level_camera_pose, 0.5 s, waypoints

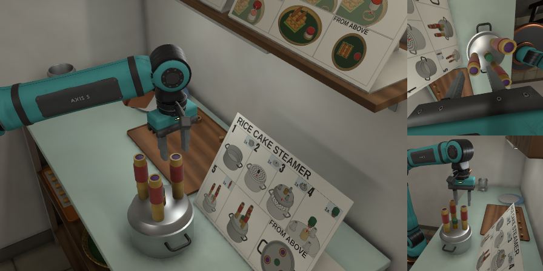R -77 695 898, 0 100 0, -81 0 -59, 50. Camera 968, -1 59 81, 100 1 0
R481674474500600500419500441050

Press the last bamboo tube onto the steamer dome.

R460663469
